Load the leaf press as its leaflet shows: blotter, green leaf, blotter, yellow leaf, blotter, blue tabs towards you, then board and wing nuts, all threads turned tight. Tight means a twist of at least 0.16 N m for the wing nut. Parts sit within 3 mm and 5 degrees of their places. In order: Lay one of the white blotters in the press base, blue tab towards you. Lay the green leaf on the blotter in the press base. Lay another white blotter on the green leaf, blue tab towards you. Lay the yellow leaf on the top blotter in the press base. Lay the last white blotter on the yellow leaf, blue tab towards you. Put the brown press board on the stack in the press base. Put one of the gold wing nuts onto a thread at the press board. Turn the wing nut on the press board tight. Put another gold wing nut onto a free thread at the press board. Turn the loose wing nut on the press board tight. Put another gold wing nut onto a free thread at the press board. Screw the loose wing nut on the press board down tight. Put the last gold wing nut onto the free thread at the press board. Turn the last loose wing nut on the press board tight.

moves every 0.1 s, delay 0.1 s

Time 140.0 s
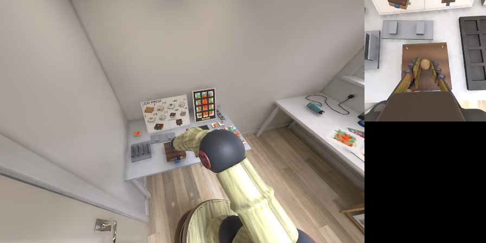C547 R490716376489589544597500525030e529573287

hold
hold
hold
hold
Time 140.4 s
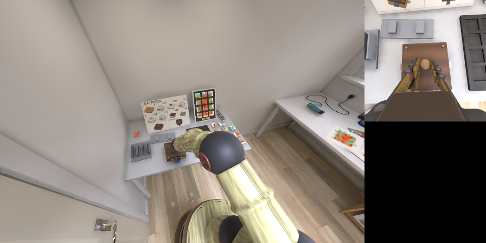C547 R491718376488589544597500525030e530574287

hold
hold
hold
R502499497503500501500
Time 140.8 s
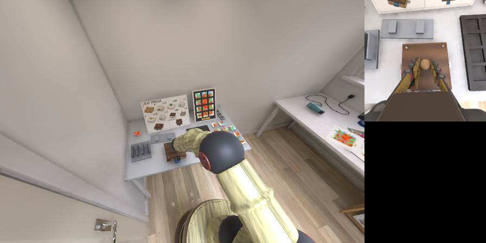C547 R491718376488589544597500525030e530574287

R502500496506500502500
R502498496506500502500
R502497497
hold
